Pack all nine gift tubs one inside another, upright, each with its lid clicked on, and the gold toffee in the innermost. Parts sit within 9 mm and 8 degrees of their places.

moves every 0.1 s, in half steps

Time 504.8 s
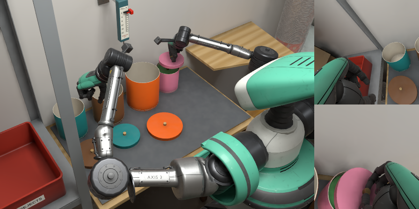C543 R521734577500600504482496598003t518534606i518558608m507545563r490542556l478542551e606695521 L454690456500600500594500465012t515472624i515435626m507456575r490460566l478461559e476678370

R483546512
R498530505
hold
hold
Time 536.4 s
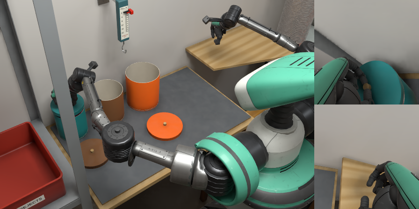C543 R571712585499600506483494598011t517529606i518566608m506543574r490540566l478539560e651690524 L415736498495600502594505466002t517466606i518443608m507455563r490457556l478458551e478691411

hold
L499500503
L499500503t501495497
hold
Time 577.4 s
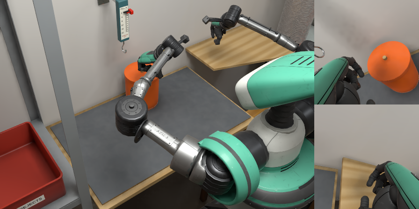C543 R570712585499600505483494598011t517529606i518566608m506543574r490540566l478539560e651689524 L498713522496600503576505436032t516486608i516421609m506457574r490460565l479461560e486678426

hold
hold
hold
hold
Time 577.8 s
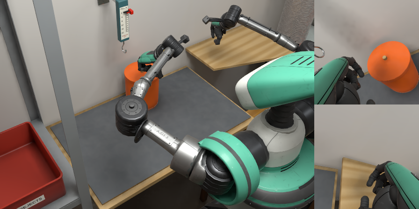C543 R571712585499600505483494598011t517529606i518566608m506543574r490540566l478539560e651689524 L498713522496600503576506436032t516486608i516421609m506457574r490460565l479461560e486678426

done
